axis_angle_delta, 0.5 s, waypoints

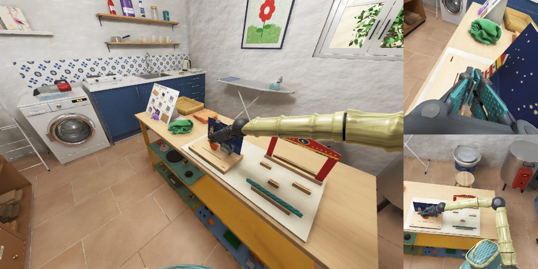R 690 403 113, 13 74 -65, 99 -17 0, 2. Base. Camera 122 53 574, 67 50 -54, 60 -80 0

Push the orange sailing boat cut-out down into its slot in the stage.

position: 0.0 0.0 -0.8; gripper: 0.0
base: 0.0 0.0 0.0
